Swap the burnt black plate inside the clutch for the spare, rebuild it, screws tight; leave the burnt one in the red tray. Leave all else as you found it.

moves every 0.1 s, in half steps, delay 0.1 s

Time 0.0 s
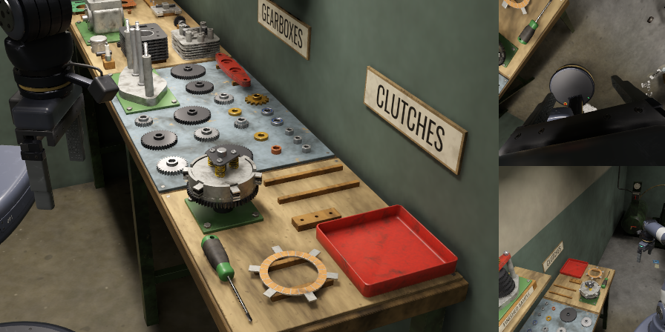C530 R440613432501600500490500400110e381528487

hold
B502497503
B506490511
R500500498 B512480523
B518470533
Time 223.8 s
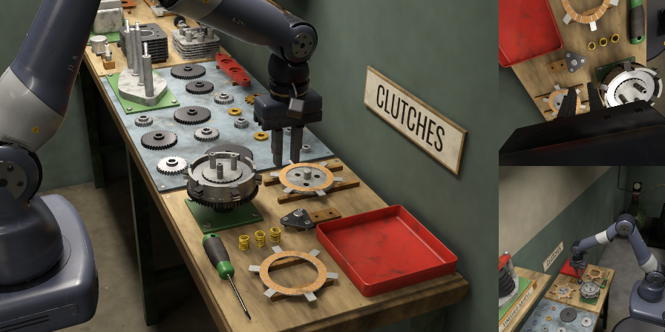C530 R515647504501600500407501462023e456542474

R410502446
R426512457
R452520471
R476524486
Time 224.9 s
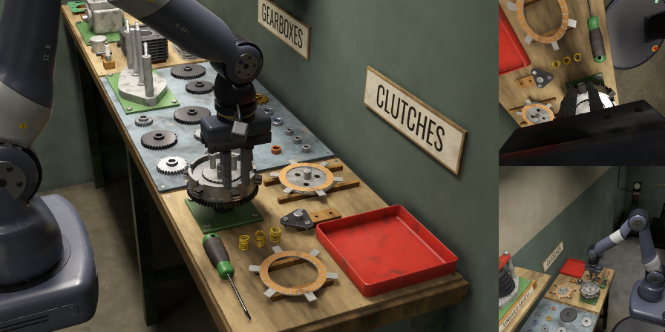C530 R496652493500600500407500462023e443533466

hold
hold
R500500498
hold
hold
R500500500
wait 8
R500520500
R500536500
R498528502
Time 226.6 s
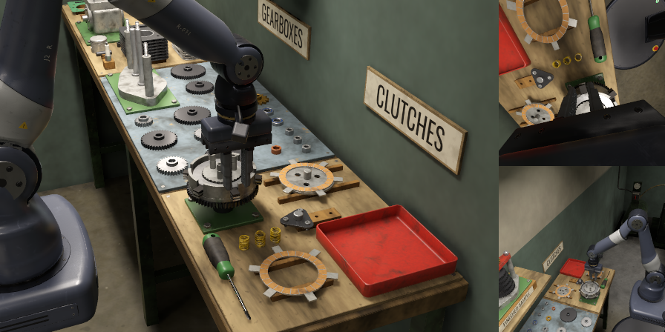C530 R496653493500600500407500462023e444534467

R497508504
hold
hold
R498500500500500500477
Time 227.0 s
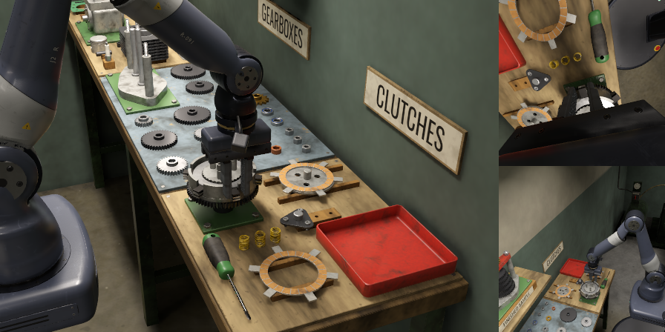C530 R496657494500600500407500462023e446535469

hold
hold
hold
hold
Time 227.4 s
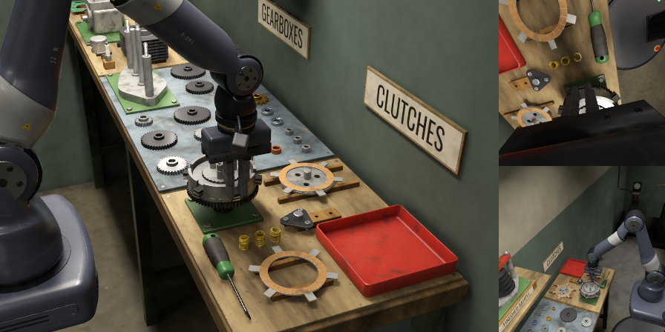C530 R496657494500600500407500462013e446535469

hold
R498480500
R498464500
R500470500
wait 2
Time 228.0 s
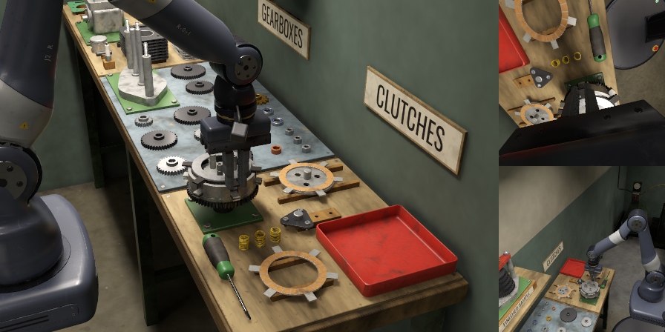C530 R496652494500600500407500462013e443534467

hold
hold
R500482500
R500466500
R498460498
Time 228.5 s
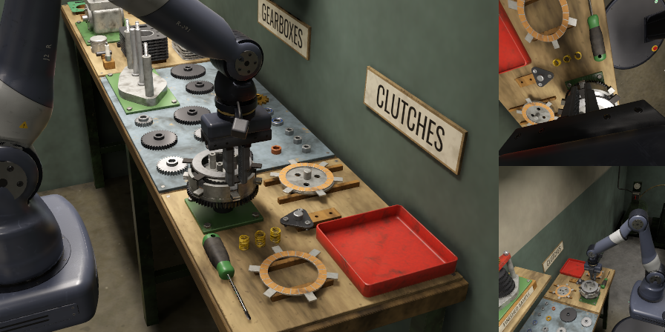C530 R496650494500600500407500462013e442533467

R501462496
R514466492
R529472487
R546480480
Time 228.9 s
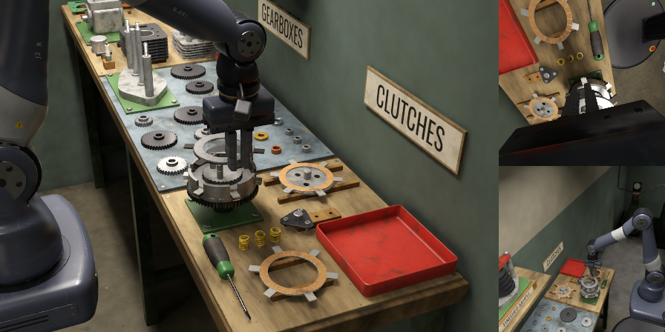C530 R497643493500600500407500462013e438531464

R558488471
R564494468
R564496470
R566498471
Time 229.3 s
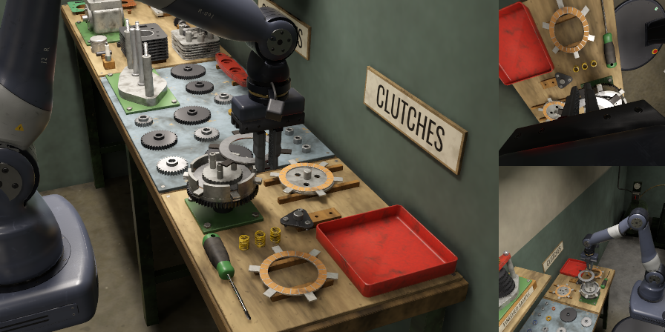C530 R511640487500600500407500462013e444533463

R564500468
R564502468502500500500
R564502470
R564504470
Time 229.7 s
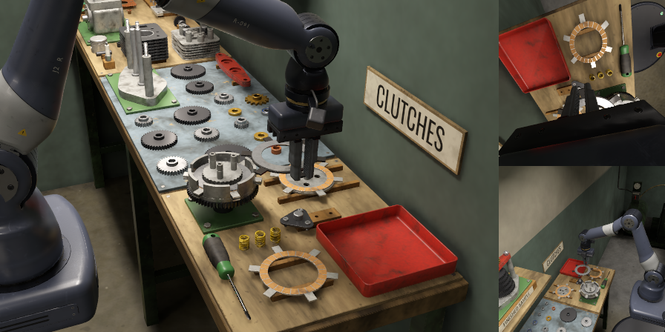C530 R525640480499600500407500462013e454538462

R564506468
R562508468
R564510470
R562514472
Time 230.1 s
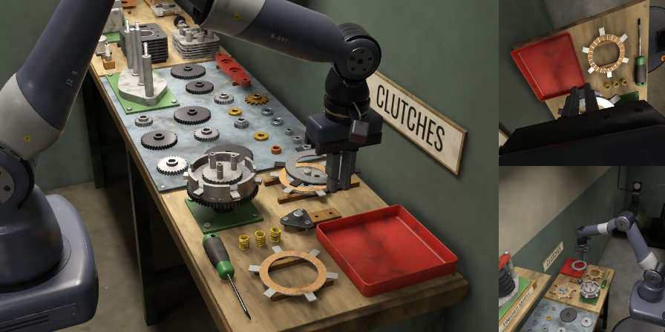C530 R538641475499600500407500462013e465544460

R562516472
R560520470
R558526471
R555532473
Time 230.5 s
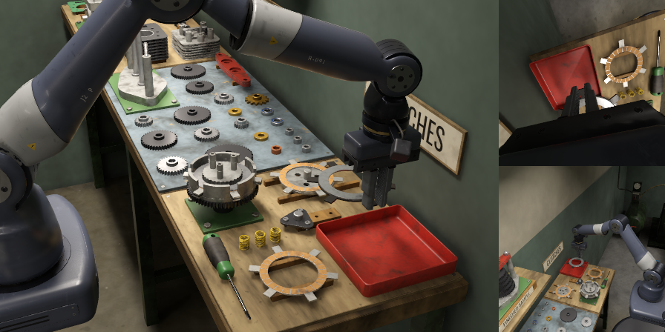C530 R552645468499600500408500462013e475553458

R551538476
R542548479
R535554484
R522552490
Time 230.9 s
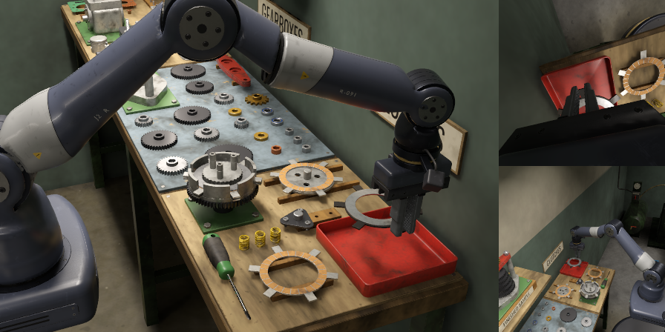C530 R564656463499600500407500462013e485565456

R511546494
R503536496
R498528498
R498514500
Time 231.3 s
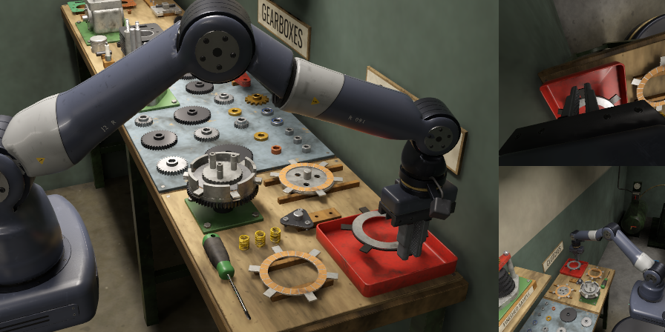C530 R567666461500600500407500462013e490572456

hold
hold
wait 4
R496496499
hold
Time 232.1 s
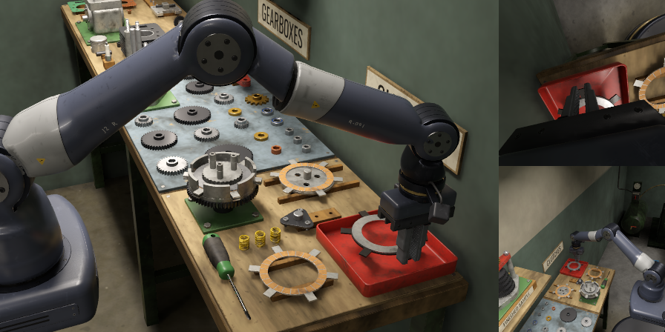C530 R567667461500600500407500462013e490573456

hold
hold
R500516500
R500536500500502500500
R500542500
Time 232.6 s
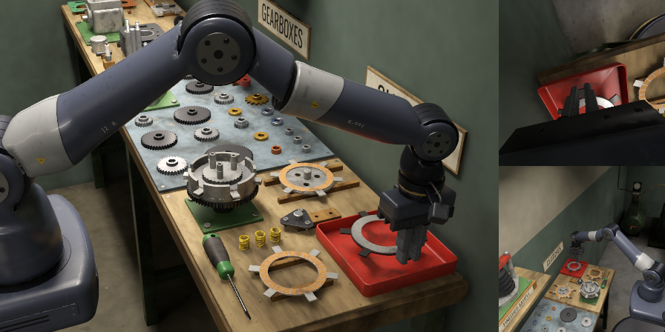C530 R567667461500600500407500462013e491574456

R500534498
R498518498
hold
hold
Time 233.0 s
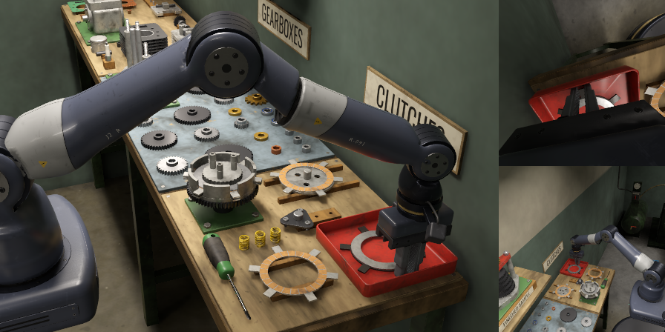C530 R567676461500600500407500463013e493578456

hold
R498500500500500500511
hold
hold
hold
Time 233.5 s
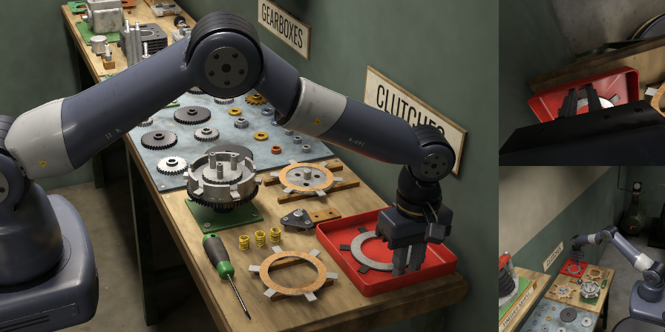C530 R567676461500600500407500463024e493578456

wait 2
R500486500
R495474503
R480470513
R461472526500500500507
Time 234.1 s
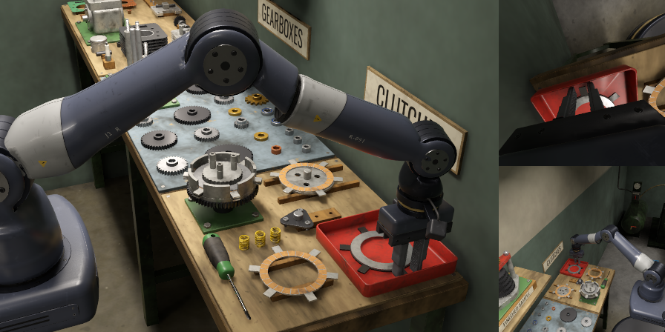C530 R567673462500600500407500463024e492576456

R445480539
R435492548
R440504542
R454514533
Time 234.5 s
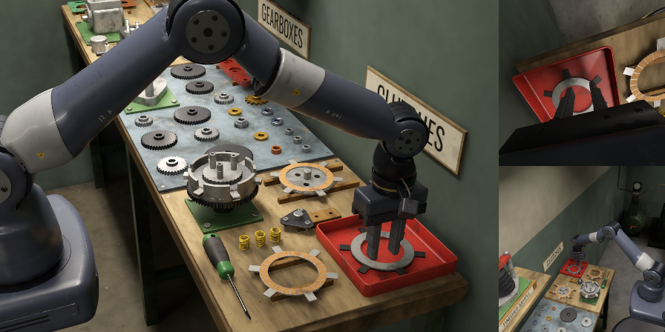C530 R556670469500600500407500463031e486566460

R472524520
R489528506
R496520499
hold
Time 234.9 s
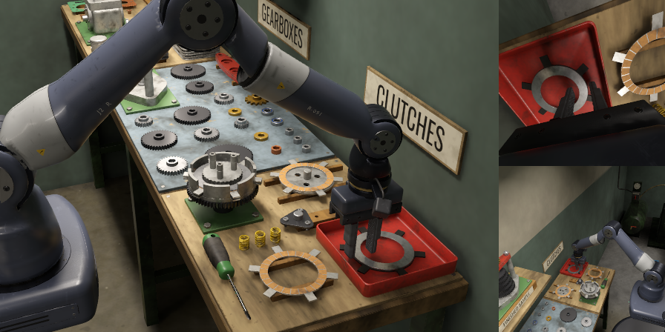C530 R550674474500600500407500463031e484565463

hold
R498498498500500498481
hold
hold
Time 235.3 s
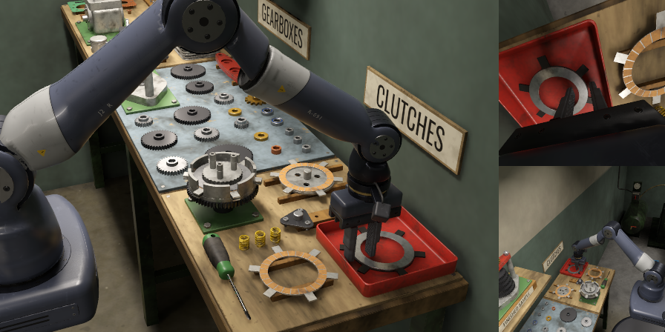C530 R550676474500600500407500463027e484565463

R500498500
hold
R500498500502500500493
hold
R498498500500500500500
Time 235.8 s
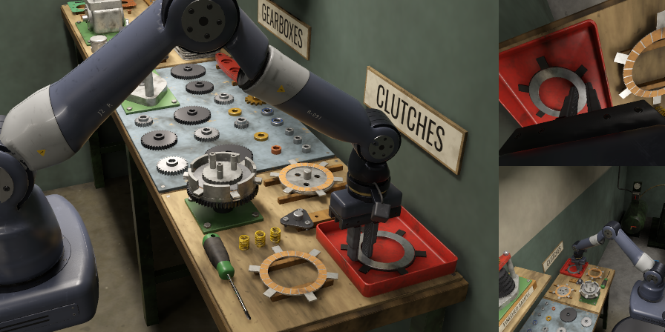C530 R550676474500600500407500463018e484565463

hold
R498496500
R498482498
R498468498
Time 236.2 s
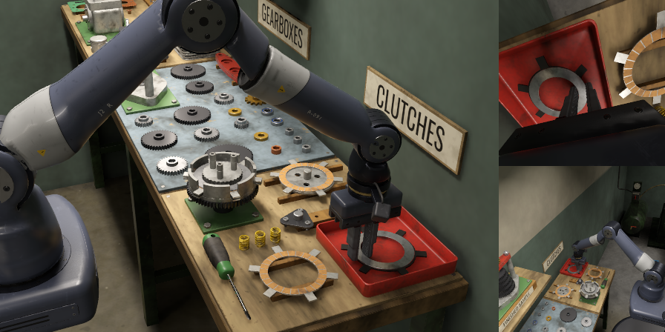C530 R550675474500600500407500463018e484565463

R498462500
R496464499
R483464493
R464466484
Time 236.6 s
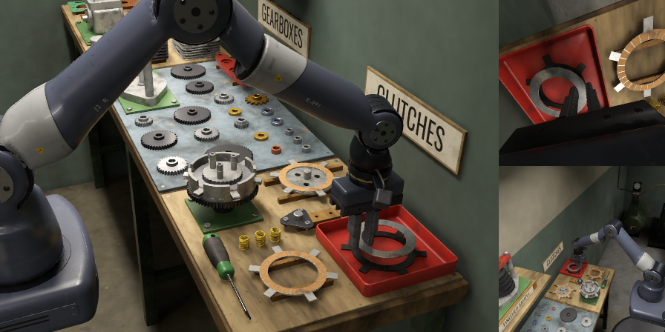C530 R549669474500600500407500463018e482561462

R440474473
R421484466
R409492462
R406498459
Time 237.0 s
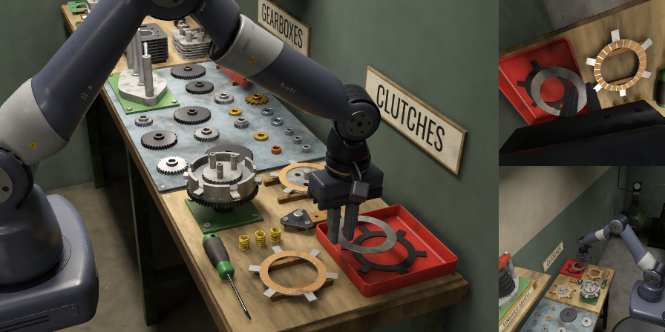C530 R540664470500600500407501463018e473551459

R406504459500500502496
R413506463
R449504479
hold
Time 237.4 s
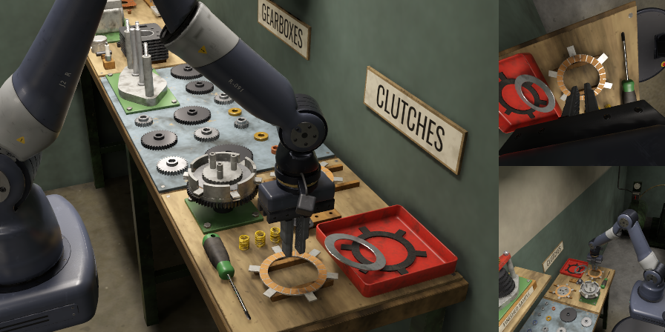C530 R518664461500600500407500463012e463542455

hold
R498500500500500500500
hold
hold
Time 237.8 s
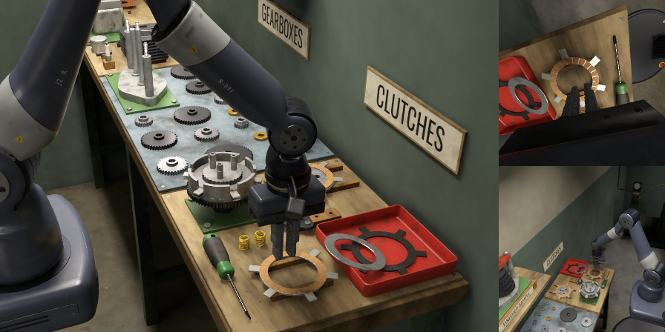C530 R516664460500600500407500463012e462542455

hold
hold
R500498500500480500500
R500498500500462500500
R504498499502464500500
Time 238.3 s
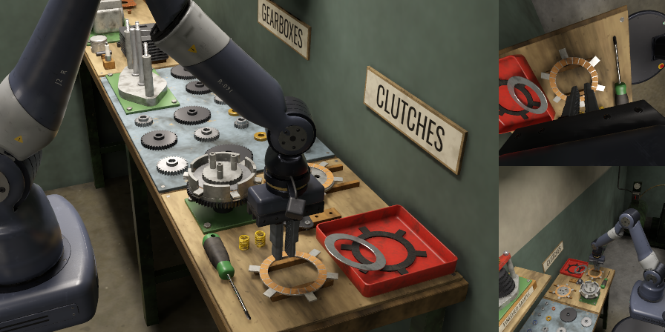C530 R516664460500600500409500458012e462542455

R508500499502472500519
R512500502502478502500
R516500503504482503500
R518498501504482503500
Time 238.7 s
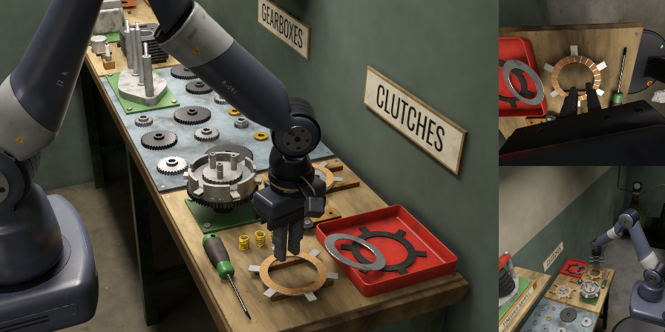C530 R518664460499600501421500438023e463542455

R518500501504482503500
R518500503504484503500
R520498501504484503500
R520498501503480505500
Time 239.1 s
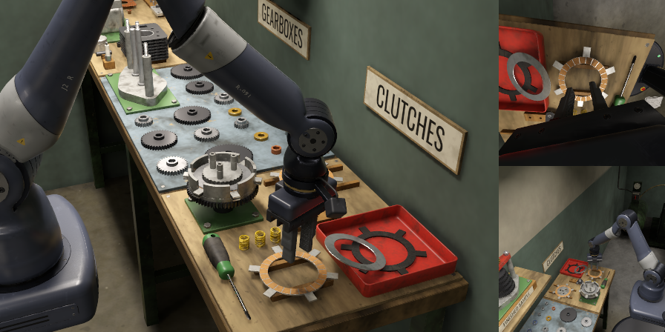C530 R521664461497600503429500429031e466545454

R528500503503472505500
R552500505505452509500
R576500505507432515500
R592500506507418519500
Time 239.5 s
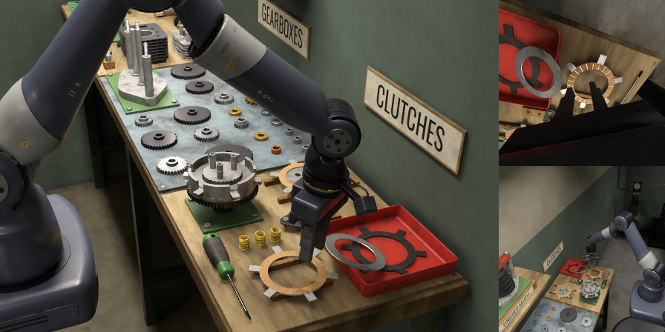C530 R529664461491599505450500414031e472550454

R594500506505412519500
R583500504501416516500
R563500501500426512500
R535504500499446506500
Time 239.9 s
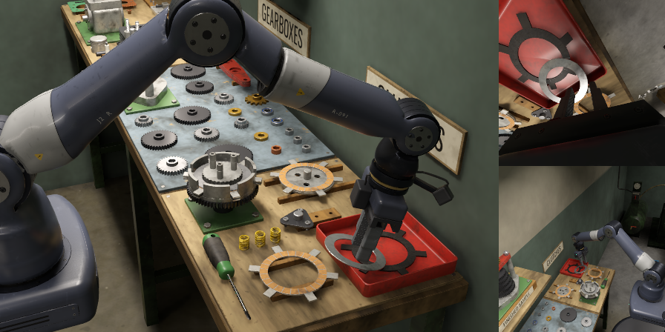C530 R549664463476597497510499401031e488570457

R511508498500470502500
R500504498500488500500
hold
hold
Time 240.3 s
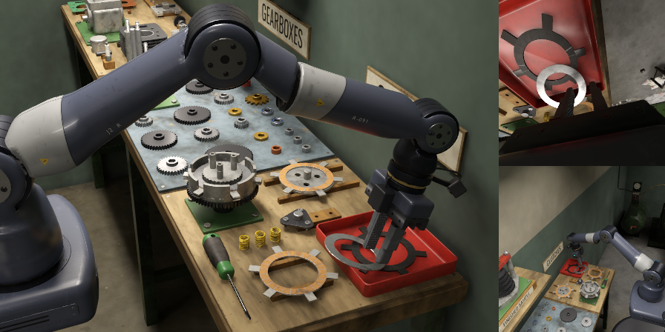C530 R553666462474596490537500407031e492576460

hold
hold
R498500500
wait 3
R494512499500498500500
R490526498
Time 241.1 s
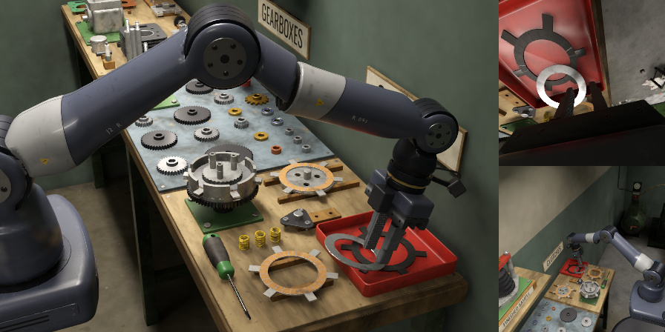C530 R553666463474596490537500407031e492576460

R488530498
R488526498
R492514497
hold
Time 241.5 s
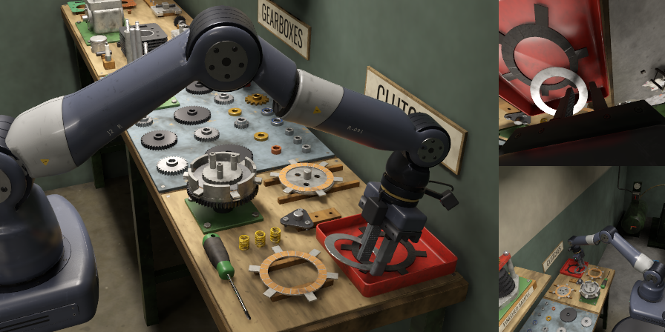C530 R551672462474596489538500407031e492577460

hold
R498500500500500500481
hold
hold
R500498500
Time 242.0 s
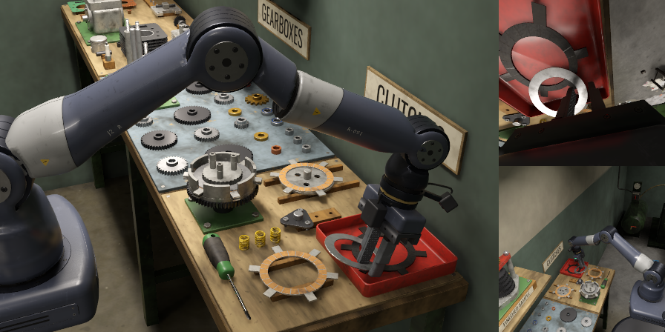C530 R551673462474596489538500407022e492577460

hold
hold
R498498500500500500493
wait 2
R498482500
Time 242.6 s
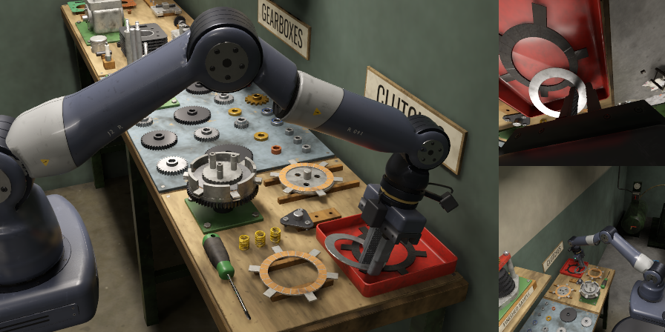C530 R551673462474596489538500407018e492578460

R498466500
R498460500
R498464500502504500500
R498472502502522500500
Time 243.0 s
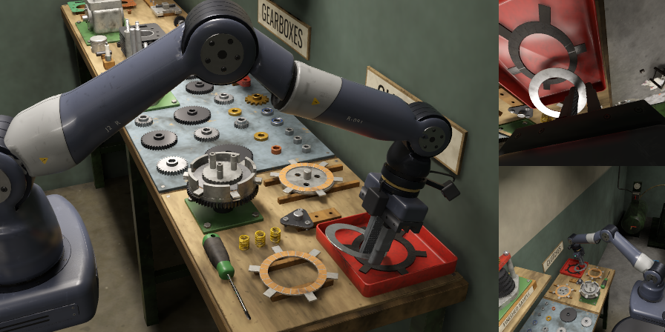C530 R551666462474596489537500407018e491575460

R490480500500546500500
R456488496499566492500
R422492493501578484500
R396494488497588479500
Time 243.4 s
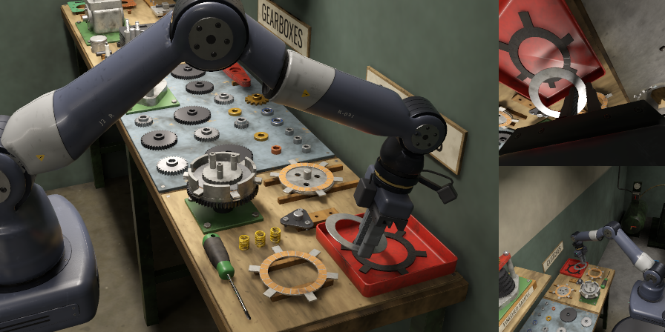C530 R545663462476597499500499400018e488569457

R387500485494594479500
R383506484489596480500
R389512483489594484500
R407518484488584490500
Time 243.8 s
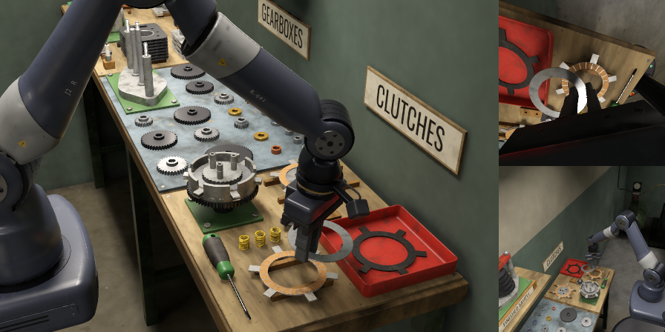C530 R522664459495600505435500424018e469547453

R431524488491568494500
R463526494494544497500
R484526497496522499500
R494516499498510500500
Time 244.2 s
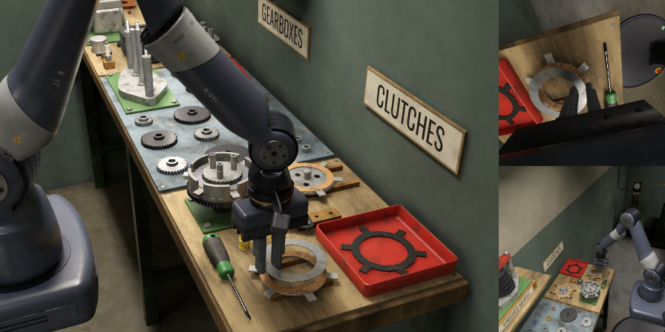C530 R509669456500600500409500459018e461541453

hold
R500498498
hold
hold
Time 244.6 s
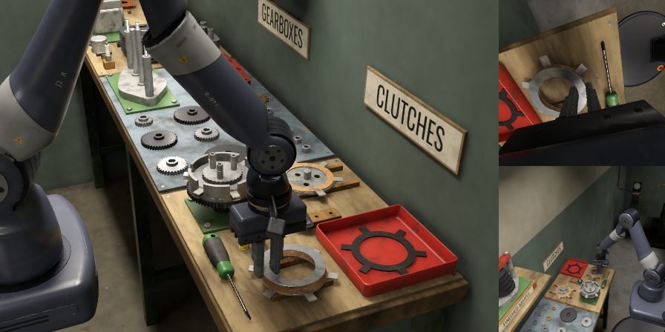C530 R509671456500600500408500462018e463542454

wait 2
R502510500500500502500
R502518500499500504500
R502512500
hold
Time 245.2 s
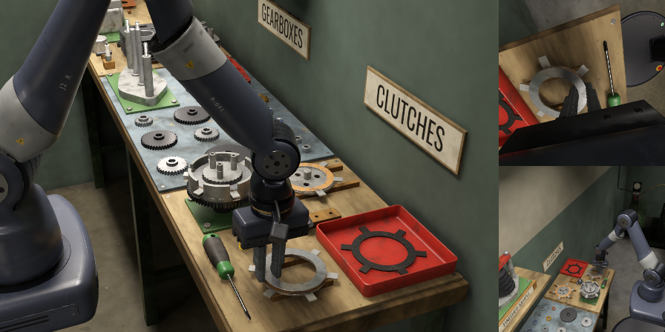C530 R510673457498600499408498462018e465544454

hold
R498500498500500500512
hold
hold
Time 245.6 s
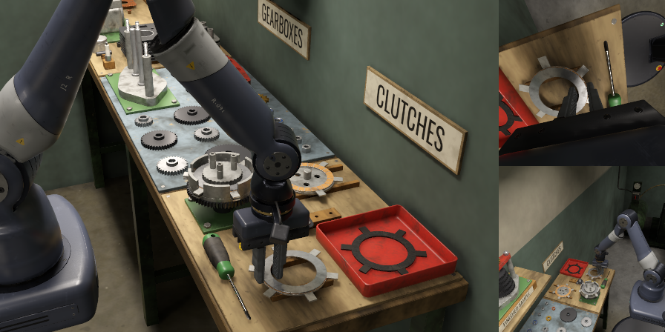C530 R510674456498600499408498462026e465544454

hold
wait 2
R500486500
R502472498
R514466490
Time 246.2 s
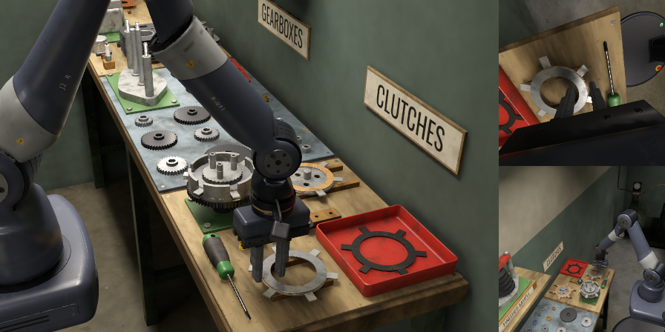C530 R510672456498600499408498462030e465544454

R528472478500500500494
R547482465
R558492457502500498500
R558502455
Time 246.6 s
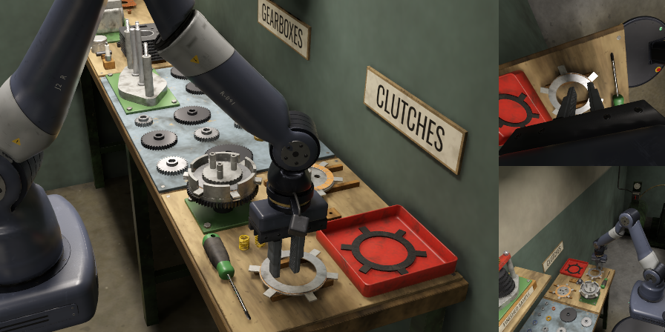C530 R518666451498600500408498462024e464543451

R552508460500502498500
R533516473
R514520488
R505514495
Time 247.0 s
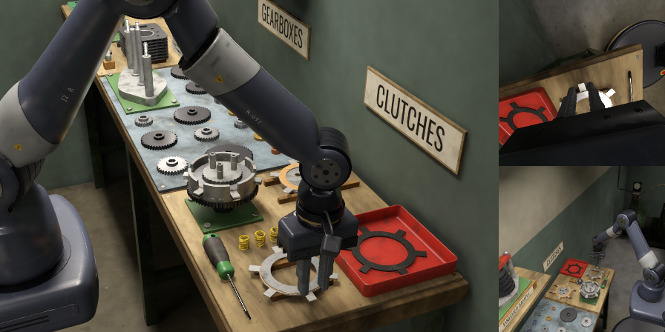C530 R527668444499600500407499463024e470548447

hold
hold
hold
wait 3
R498514502
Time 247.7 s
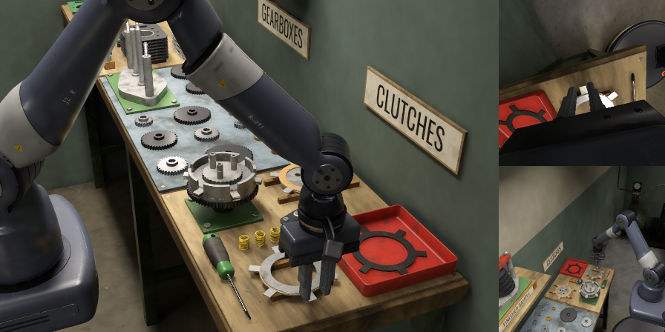C530 R528670443500600500407500463024e472549447

R497528504
R497522504
hold
R498500500500500498500
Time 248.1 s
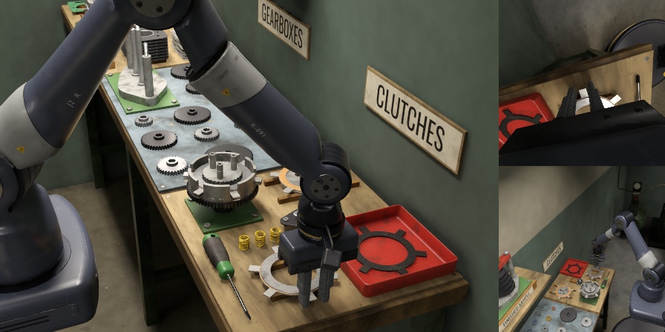C530 R527674444499600500407500463024e474551447

R498500498500500498476
R498498498
hold
hold
